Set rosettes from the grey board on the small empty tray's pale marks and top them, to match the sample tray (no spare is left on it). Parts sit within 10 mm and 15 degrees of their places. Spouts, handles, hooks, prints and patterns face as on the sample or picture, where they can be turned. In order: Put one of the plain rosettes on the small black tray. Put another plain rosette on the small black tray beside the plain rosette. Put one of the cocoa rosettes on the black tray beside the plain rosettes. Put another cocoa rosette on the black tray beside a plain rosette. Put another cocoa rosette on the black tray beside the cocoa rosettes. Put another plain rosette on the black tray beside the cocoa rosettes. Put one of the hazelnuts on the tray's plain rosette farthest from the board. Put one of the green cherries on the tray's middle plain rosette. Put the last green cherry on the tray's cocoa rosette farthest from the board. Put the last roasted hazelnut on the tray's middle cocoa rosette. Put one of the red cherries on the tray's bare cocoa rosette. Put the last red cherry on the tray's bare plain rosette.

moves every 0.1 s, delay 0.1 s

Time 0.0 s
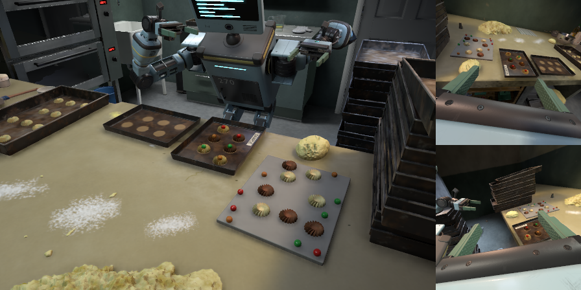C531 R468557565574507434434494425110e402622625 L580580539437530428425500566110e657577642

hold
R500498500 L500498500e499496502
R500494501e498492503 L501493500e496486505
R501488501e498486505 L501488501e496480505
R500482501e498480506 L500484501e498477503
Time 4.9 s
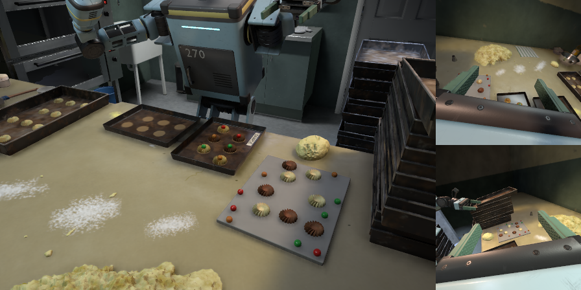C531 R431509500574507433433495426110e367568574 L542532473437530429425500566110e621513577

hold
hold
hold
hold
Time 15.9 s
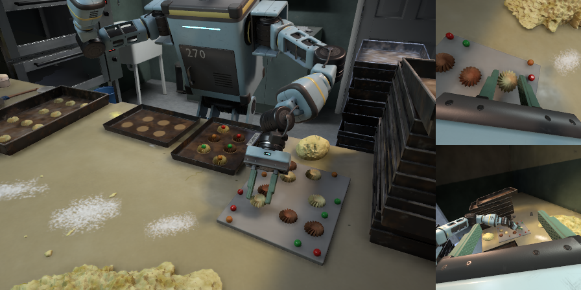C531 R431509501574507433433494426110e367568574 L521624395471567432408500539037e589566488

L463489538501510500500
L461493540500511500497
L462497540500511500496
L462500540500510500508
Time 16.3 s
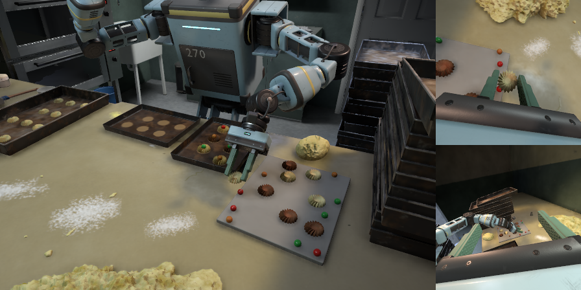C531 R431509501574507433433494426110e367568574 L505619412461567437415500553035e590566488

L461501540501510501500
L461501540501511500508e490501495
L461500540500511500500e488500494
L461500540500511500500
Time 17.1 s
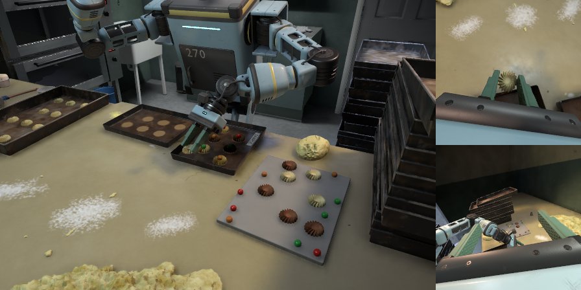C531 R431509501574507433433494426110e367568574 L472619448443567453436500577034e578569483

L461501541500510500500
L462500540500510500500
L462500540501511500500
L462500540501511500500
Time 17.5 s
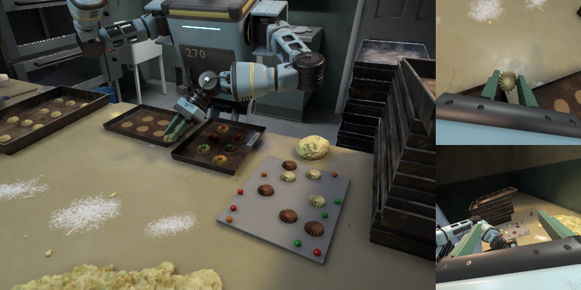C531 R431509501574507433433494426110e367568574 L455619467436567462449500586034e565572481

L462500541500511500500
L462500540500510501500
L462500540500510501500
L462500540500511500500
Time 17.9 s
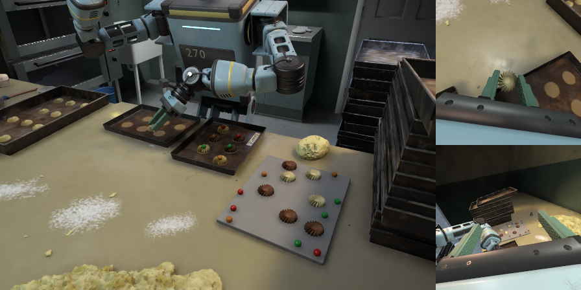C531 R431509501574507433433494426110e367568574 L439619485431567473463499593034e549575480

L462500541500511500500
L462500541500510500500
L463503540500510500500
L464507539500510500500
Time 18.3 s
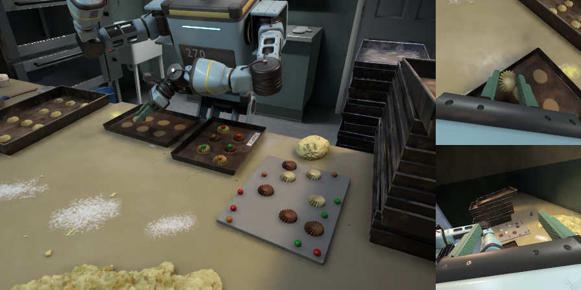C531 R431509501574507433433494426110e367568574 L422619503428567484479500598034e531576483

L469510533500509500500
L476510525500507500500
L484509517500505501500
L491507511500503500500
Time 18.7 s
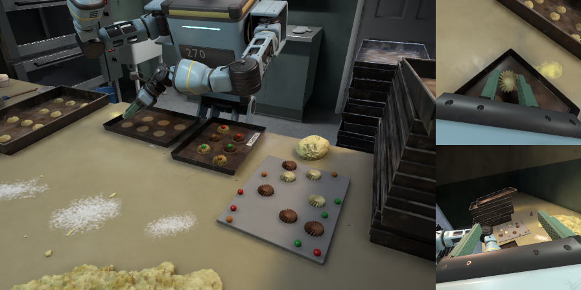C531 R431509501574507433433494426110e367568574 L410623516426567493491500600034e519578487

L496503506
hold
hold
hold
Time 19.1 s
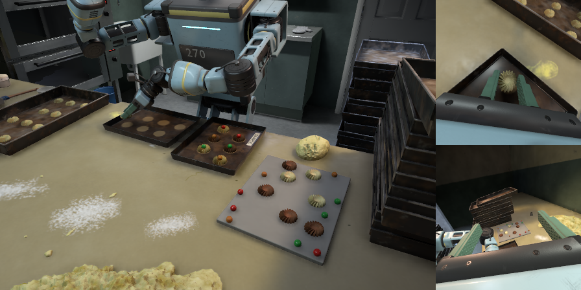C531 R431509501574507433433494426110e367568575 L408625518426567495493500600034e518578488

L497508502
L494515505500500501500
L495518505499500501500
L497518503
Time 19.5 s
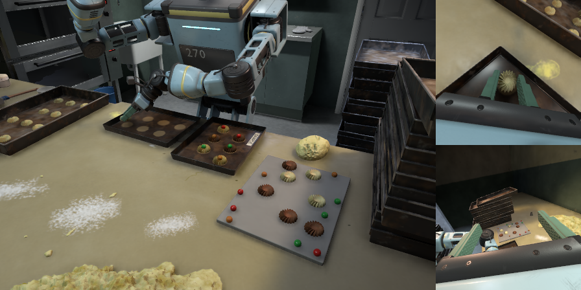C531 R431509501574507433433494426110e367568575 L406630520426567494493500600034e516582490

L499514502
L500508501500500500518
L500503500
hold
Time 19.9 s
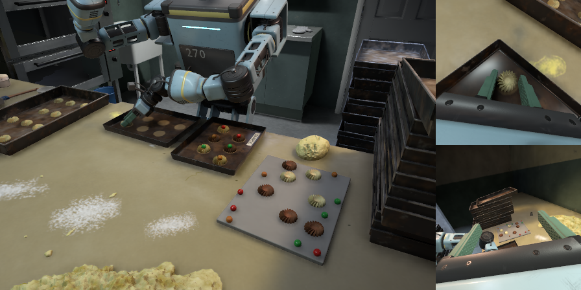C531 R431509501574507433433494426110e367568574 L406634520426567494493500600052e516585491

hold
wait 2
L500495500
L501489499
L505481496500499500500
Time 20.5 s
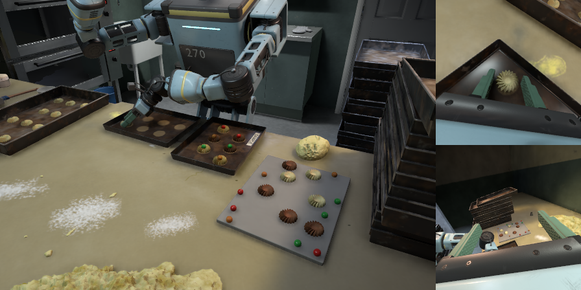C531 R431509501574507433433494426110e367568575 L406633520426567494493500600052e516583491

L512475491500497500500
L524474482500494500500
L535477473501491500500
L541484469501489500500
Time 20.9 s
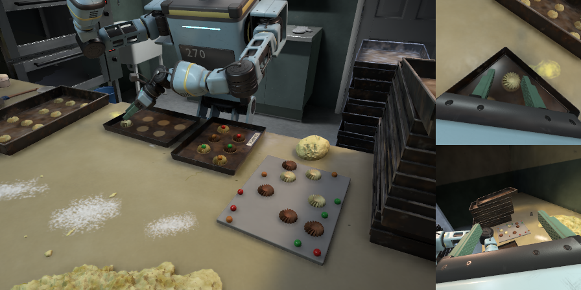C531 R431509501574507433433494426110e367568575 L414622514426567489486500599052e525577485

L543491467500489500500
L543496466500489500500
L544498466500489500500
L545501466500488500500
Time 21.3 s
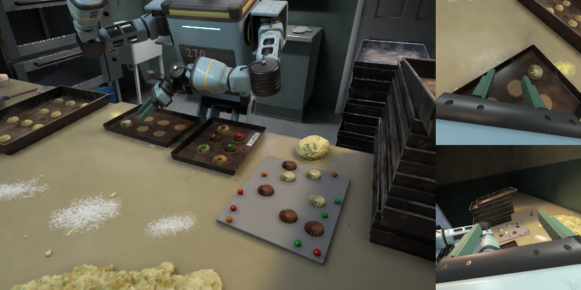C531 R431509501574507433433494426110e367568575 L432618499429567477469500595052e545576480

L544501467500488500500
L544500467500489500500
L545500466500489500500
L545500466500489500500
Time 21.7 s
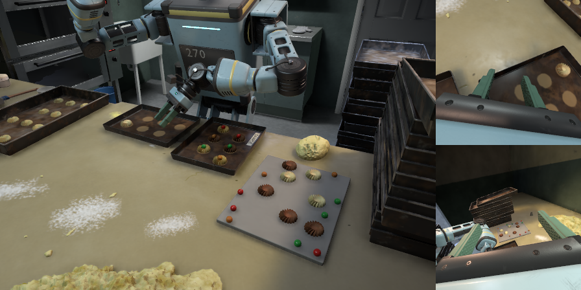C531 R431509501574507433433494426110e367568575 L452619484434566465453500588052e565574481

L544500466500489500500
L544500466500488499500
L545500466500488499500
L545500467500489500500
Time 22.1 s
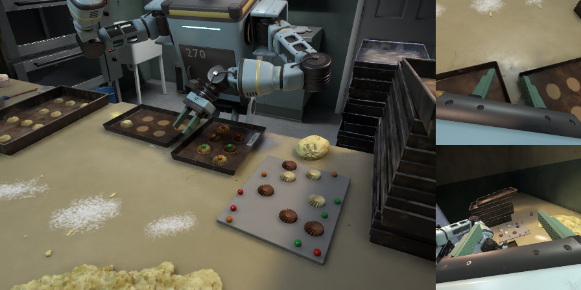C531 R431509501574507433433494426110e367568575 L472618469441567454438500579052e582571486

L545501467500489500500
L545501466500488500500
L545500466500488500500
L545499466500489500500
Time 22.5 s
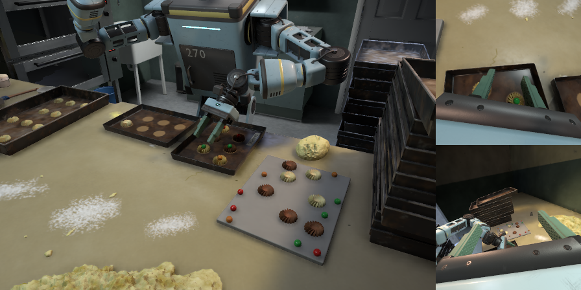C531 R431509501574507433433494426110e367568575 L492619454450567445426500567052e596568492

L545500466500489500500
L545500466500488500500
L545500467500488500500
L545500467500489500500
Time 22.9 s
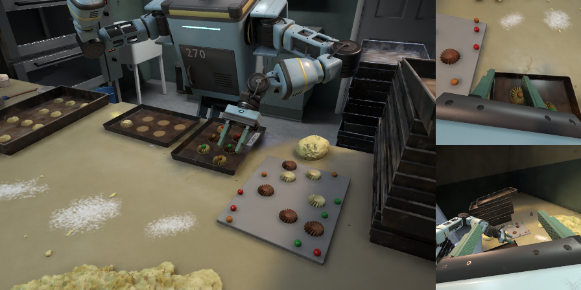C531 R431509501574507433433494426110e367568575 L511619439460567437415499553052e605565499

L546500467500489499500
L546500467500488499500
L545500466500488500500
L545500467500489500500
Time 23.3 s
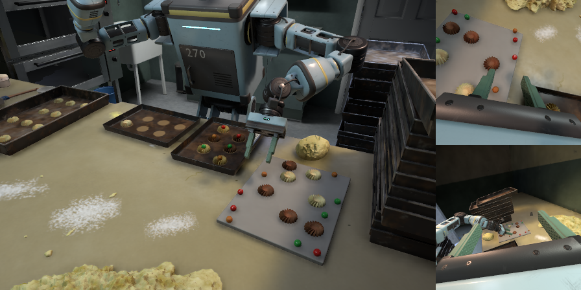C531 R431509501574507433433494426110e367568575 L531619424472567431407500537052e610563503

L545500467499489500500e503496503
L545503467499488500500e500497500
L544506468500489500500e498500498
L537509473500491500500e497502497
